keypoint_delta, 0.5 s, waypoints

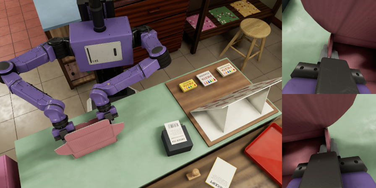R -334 980 375, 27 77 -58, -90 0 -43, 13. L -144 982 464, 27 77 -58, -91 0 -42, 13. Base. Camera 1031, 0 82 58, 100 1 0

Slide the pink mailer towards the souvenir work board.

R500485500488501494512501505 L500485500512500505488500494 B500500500
